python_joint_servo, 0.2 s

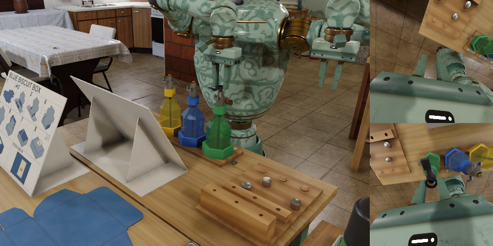R joints 128 -7 -104 81 148 -94 117, 433 101 264, 0 0 -100, -13 -99 0, 29. L joints 147 81 -115 115 155 -134 84, 391 411 308, 1 0 -100, -1 -100 0, 25. Torso joints 264. Base. Camera 1355 536 590, -77 -48 -42, -53 85 1
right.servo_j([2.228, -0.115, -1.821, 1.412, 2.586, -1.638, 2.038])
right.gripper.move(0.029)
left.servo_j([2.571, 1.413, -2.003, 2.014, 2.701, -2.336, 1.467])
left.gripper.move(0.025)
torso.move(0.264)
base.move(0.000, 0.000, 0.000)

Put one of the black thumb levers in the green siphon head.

right.servo_j([2.220, -0.115, -1.826, 1.419, 2.572, -1.625, 2.038])
right.gripper.move(0.000)
